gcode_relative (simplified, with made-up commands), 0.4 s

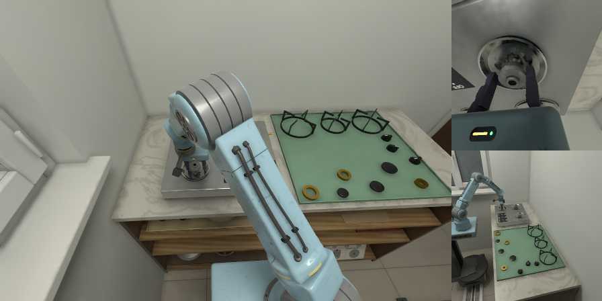R 498 292 949, -1 -1 -100, 0 100 -1, 50. Base. Camera 20 180 1541, 68 -4 -73, -5 -100 0

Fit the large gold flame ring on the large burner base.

G91 G1 X0.1 Y1.8 Z18.9 A0.0 B0.0 C0.0 S52.0
